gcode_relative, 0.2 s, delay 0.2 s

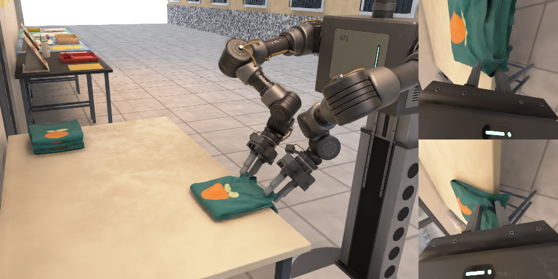R 479 -70 32, 69 14 -71, -69 -14 -71, 30. L 483 81 32, 69 -18 -71, -68 17 -71, 30. Base. Camera 1086 867 583, -42 -83 -36, -90 44 1

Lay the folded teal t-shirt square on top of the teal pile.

T1 G91 G1 X-0.9 Y0.0 Z0.3
T2 G91 G1 X-0.9 Y0.0 Z0.3
M100 (base) -45.2 0.0 0.0
